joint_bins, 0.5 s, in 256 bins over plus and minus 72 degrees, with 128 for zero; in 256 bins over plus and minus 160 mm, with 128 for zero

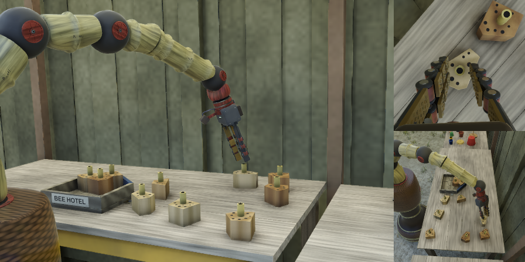R joints 31 42 35 38 -12 47 34, 746 -483 113, 19 -30 -94, -85 -53 0, 32. Torso joints 222. Camera -735 -701 416, 96 24 -15, 24 -97 -3

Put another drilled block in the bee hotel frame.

128 131 129 128 127 124 129 61 128
